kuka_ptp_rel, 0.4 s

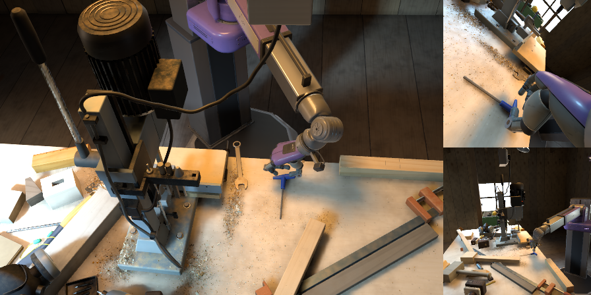R joints 16 82 190 -32 -101 118, 622 -268 46, 0 0 -100, -70 -71 0, 13, tips 17 25 104, 17 71 105, 6 36 87, -8 31 78, -18 32 70. Torso joints 686. Camera 1225 -795 1174, -56 31 -77, 59 80 -10

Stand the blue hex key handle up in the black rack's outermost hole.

PTP_REL {A1 0.01, A2 -3.16, A3 5.3, A4 0.27, A5 2.68, A6 1.70}
GRIP(13.2)
